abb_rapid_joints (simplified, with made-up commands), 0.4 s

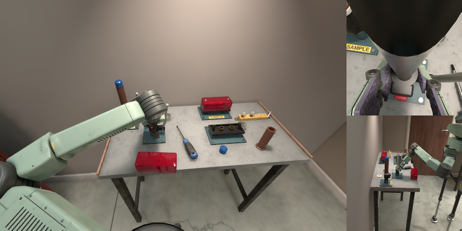R joints -57 92 76 133 114 88 108, 713 -57 912, 60 -2 -80, -4 -100 0, 40. Torso joints 606. Base. Camera 237 -23 1345, 74 -20 -65, -27 -96 0
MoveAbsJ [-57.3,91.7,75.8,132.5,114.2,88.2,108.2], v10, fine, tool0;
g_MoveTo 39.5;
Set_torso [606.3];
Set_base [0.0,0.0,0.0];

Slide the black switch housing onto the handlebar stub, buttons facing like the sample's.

MoveAbsJ [-57.3,91.7,75.9,132.7,114.4,88.1,108.1], v10, fine, tool0;
g_MoveTo 51.7;
